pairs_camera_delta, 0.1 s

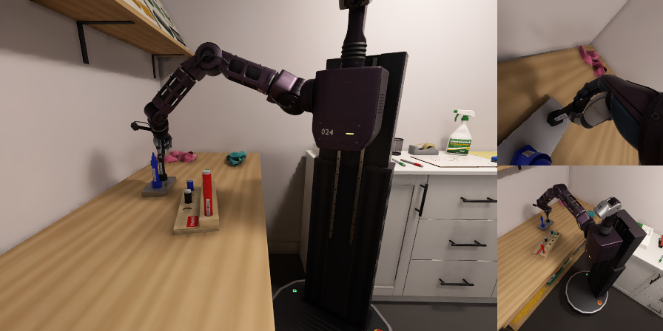R -358 -40 955, 0 96 27, -22 -27 94, 18, tips 13 24 104, 20 56 105, 5 55 105, -8 35 47, -18 35 43. Base. Camera 1146, 0 -96 -27

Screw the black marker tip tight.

position x=+0 y=+1 z=+0 rotation rx=-0.1 ry=+21.3 rz=+5.4 grip=-15 thumb thumb_x=+2 thumb_y=+10 thumb_z=-2 index index_x=-1 index_y=-4 index_z=-1 middle middle_x=+0 middle_y=-3 middle_z=-1 ring ring_x=+0 ring_y=+1 ring_z=-1 little little_x=+1 little_y=-1 little_z=+0 | base forward=+0 left=+0 turn_left=+0.0
